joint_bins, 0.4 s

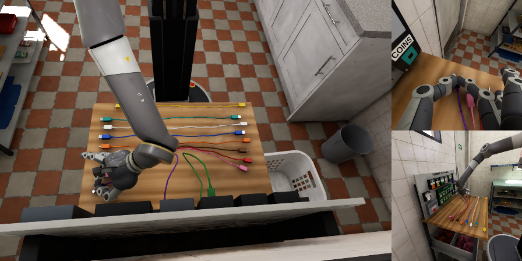R joints 37 89 37 76 88 -81 67, 652 -311 837, 8 -70 -71, -98 -19 8, 0, tips 0 -10 175, 30 104 172, 0 7 178, -30 106 171. Torso joints 967. Camera 863 -119 1565, -45 17 -88, 16 98 11

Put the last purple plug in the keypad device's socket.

134 111 128 163 119 131 156 36 128 103 135 128 145 116 128 164 142 128 144 117 128
